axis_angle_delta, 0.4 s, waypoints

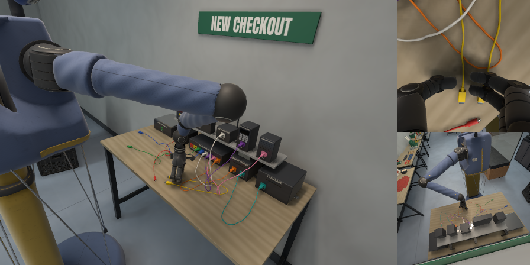R 518 -365 19, 0 0 -100, -87 -49 0, 24, tips 0 -25 159, 15 21 160, -15 21 160. Base. Camera -146 -1050 787, 68 58 -45, 67 -74 6

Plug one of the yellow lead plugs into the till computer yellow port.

position: 0.2 -0.2 -1.7; rotation: -0.49 -0.87 0.01 0.2; gripper: 0.4; thumb: 0.0 0.8 -0.4; index: 0.0 -0.7 -0.3; middle: 0.0 -0.9 -0.3
base: 0.0 0.0 0.0
